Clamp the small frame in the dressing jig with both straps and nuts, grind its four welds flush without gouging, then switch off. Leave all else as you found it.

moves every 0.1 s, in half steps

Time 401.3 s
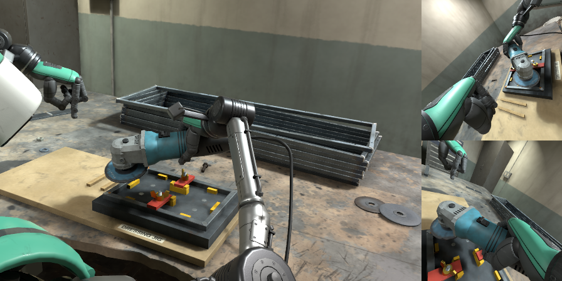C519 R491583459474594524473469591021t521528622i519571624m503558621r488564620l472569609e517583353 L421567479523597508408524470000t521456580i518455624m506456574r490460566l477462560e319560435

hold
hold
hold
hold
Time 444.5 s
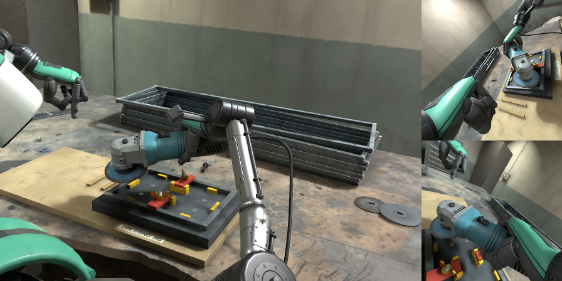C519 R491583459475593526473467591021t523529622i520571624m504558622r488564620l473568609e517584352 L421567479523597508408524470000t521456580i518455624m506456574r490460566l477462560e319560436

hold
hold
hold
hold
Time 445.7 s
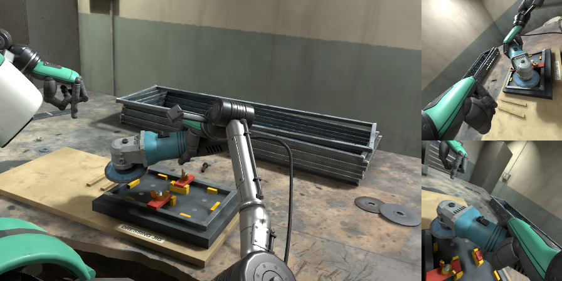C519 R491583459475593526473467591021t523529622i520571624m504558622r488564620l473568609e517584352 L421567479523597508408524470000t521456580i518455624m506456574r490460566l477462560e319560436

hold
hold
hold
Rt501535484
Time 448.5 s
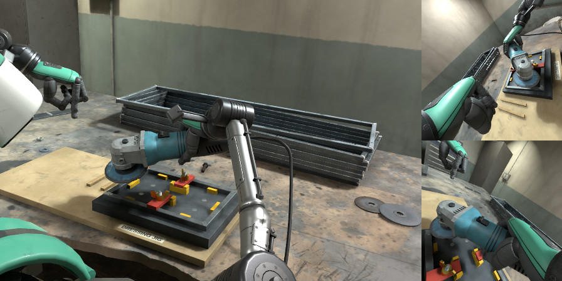C519 R491583459475593526473467591021t522529622i520571624m504558622r488564620l473568609e517584352 L421567479523597508408524470000t521456580i518455624m506456574r490460566l477462560e319560436

hold
hold
hold
hold
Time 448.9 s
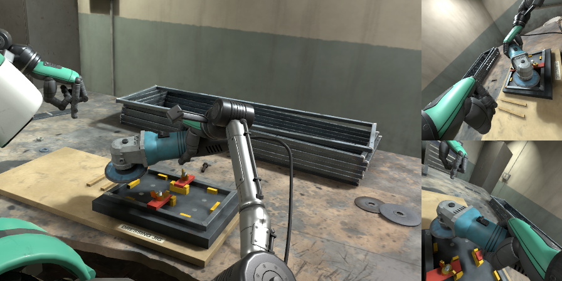C519 R491583459475593526473467591021t522529622i520571624m504558622r488564620l473568609e517584352 L421567479523597508408524470000t521456580i518455624m506456574r490460566l477462560e319560436

hold
hold
hold
hold
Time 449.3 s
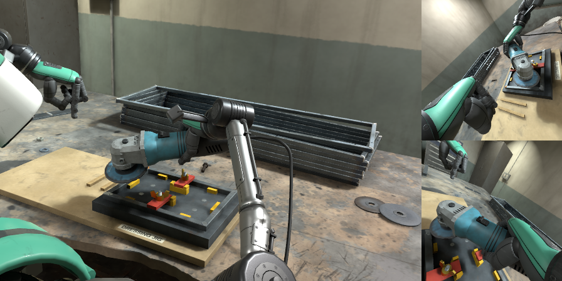C519 R491583459475593526473467591021t522529622i520571624m504558622r488564620l473568609e517584352 L421567479523597508408524470000t521456580i518455624m506456574r490460566l477462560e319560436

hold
hold
hold
hold
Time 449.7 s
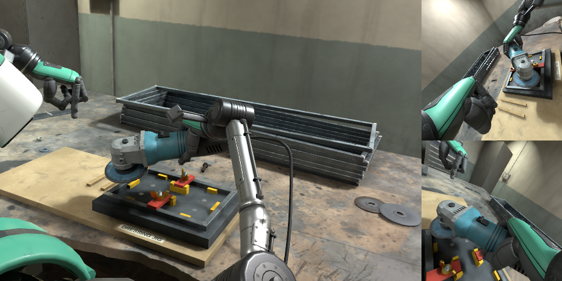C519 R491583459475593526473467591021t522529622i520571624m504558622r488564620l473568609e517584352 L421567479523597508408524470000t521456580i518455624m506456574r490460566l477462560e319560436

hold
Rt502535484i500480495l501499500
hold
hold
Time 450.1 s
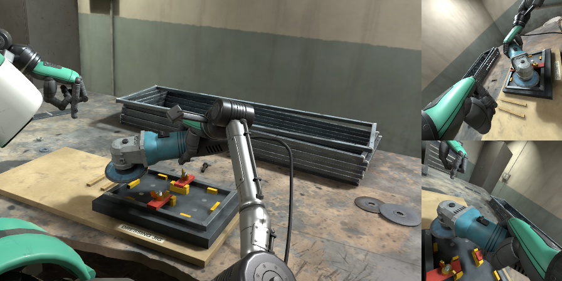C519 R491583459475593526473467591021t522529622i519571624m504558622r488564620l474569609e517584352 L421567479523597508408524470000t521456580i518455624m506456574r490460566l477462560e319560436

hold
hold
hold
hold
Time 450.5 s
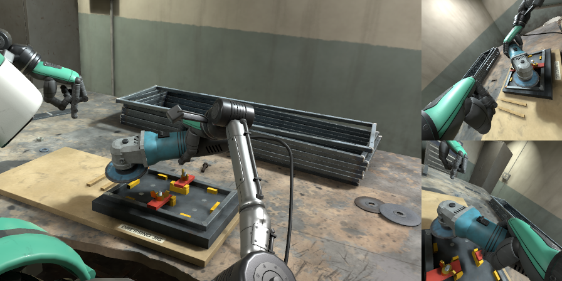C519 R491583459475593526473467591021t522529622i519571624m504558622r488564620l474569609e517584352 L421567479523597508408524470000t521456580i518455624m506456574r490460566l477462560e319560436

hold
hold
hold
hold
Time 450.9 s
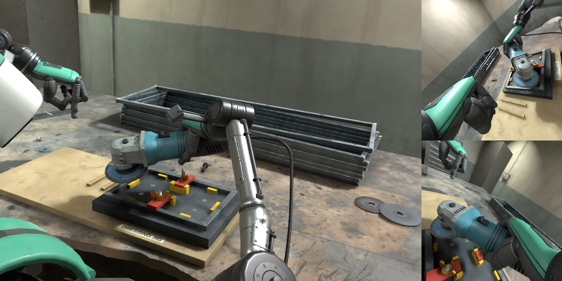C519 R491583459475593526473467591021t522529622i519571624m504558622r488564620l474569609e517584352 L421567479523597508408524470000t521456580i518455624m506456574r490460566l477462560e319560436

hold
hold
Rl499499500
hold
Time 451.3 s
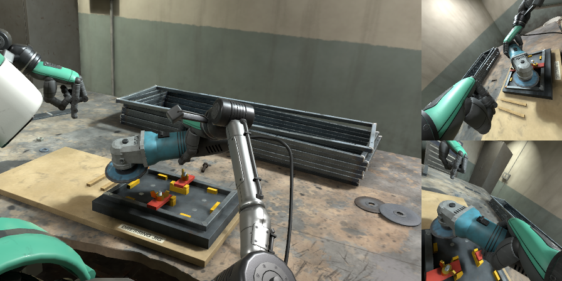C519 R491583459475593526473467591021t522529622i519571624m504558622r488564620l474569609e517584352 L421567479523597508408524470000t521456580i518455624m506456574r490460566l477462560e319560436

hold
hold
hold
hold
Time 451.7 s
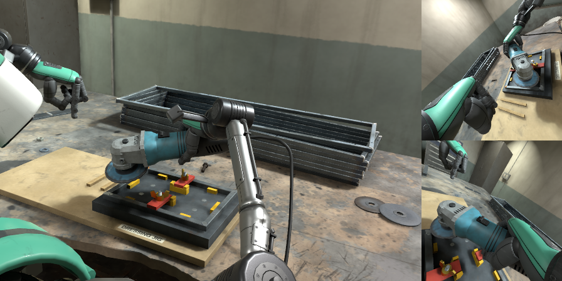C519 R491583459475593526473467591021t522529622i519571624m504558622r488564620l473569609e517584352 L421567479523597508408524470000t521456580i518455624m506456574r490460566l477462560e319560436

hold
hold
hold
hold
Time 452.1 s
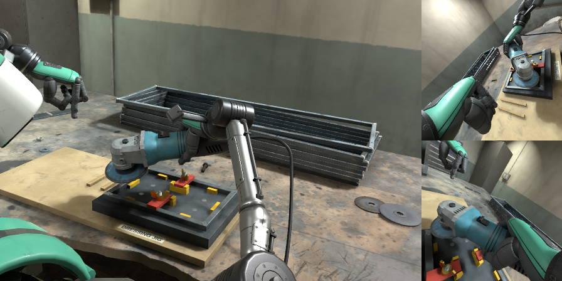C519 R491583459475593526473467591021t522529622i519571624m504558622r488564620l473569609e517584352 L421567479523597508408524470000t521456580i518455624m506456574r490460566l477462560e319560436

hold
hold
hold
hold
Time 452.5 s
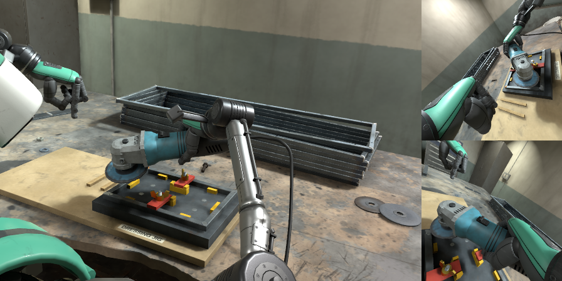C519 R491583459475593526473467591021t522529622i519571624m504558622r488564620l473569609e517584352 L421567479523597508408524470000t521456580i518455624m506456574r490460566l477462560e319560436

hold
hold
hold
hold
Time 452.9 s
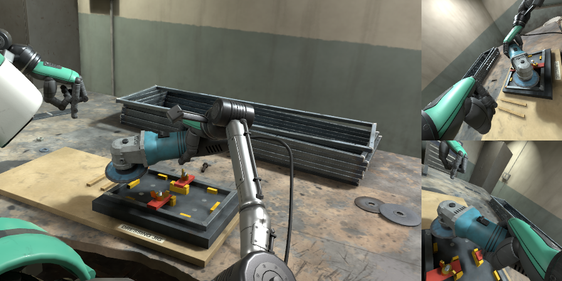C519 R491583459475593526473467591021t522529622i519571624m504558622r488564620l473569609e517584352 L421567479523597508408524470000t521456580i518455624m506456574r490460566l477462560e319560436

hold
hold
hold
hold
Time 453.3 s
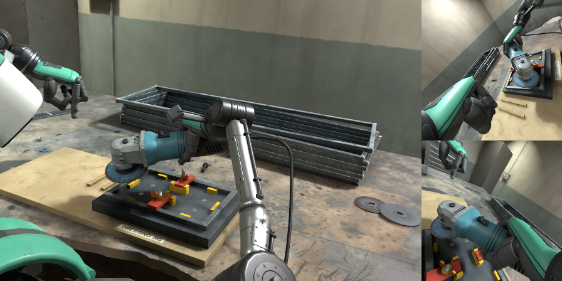C519 R491583459475593526473467591021t522529622i519571624m504558622r488564620l473569609e517584352 L421567479523597508408524470000t521456580i518455624m506456574r490460566l477462560e319560436

hold
hold
hold
hold
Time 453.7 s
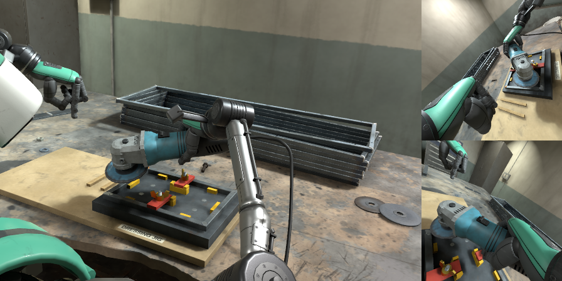C519 R491583459475593526473467591021t522529622i519571624m504558622r488564620l473569609e517584352 L421567479523597508408524470000t521456580i518455624m506456574r490460566l477462560e319560436

hold
hold
hold
hold
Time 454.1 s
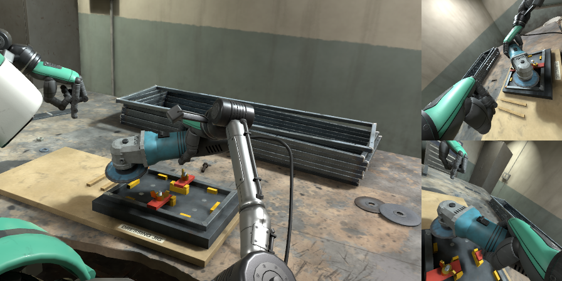C519 R491583459475593526473467591021t522529622i519571624m504558622r488564620l473569609e517584352 L421567479523597508408524470000t521456580i518455624m506456574r490460566l477462560e319560436

hold
hold
hold
hold
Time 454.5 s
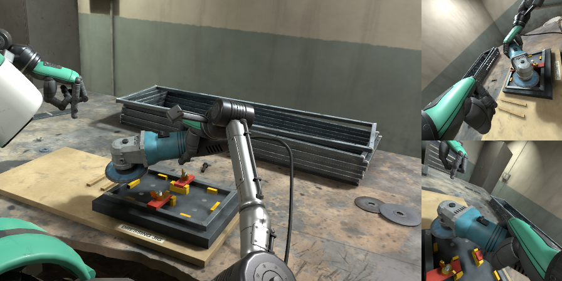C519 R491583459475593526473467591021t522529622i519571624m504558622r488564620l473569609e517584352 L421567479523597508408524470000t521456580i518455624m506456574r490460566l477462560e319560436

hold
hold
hold
hold
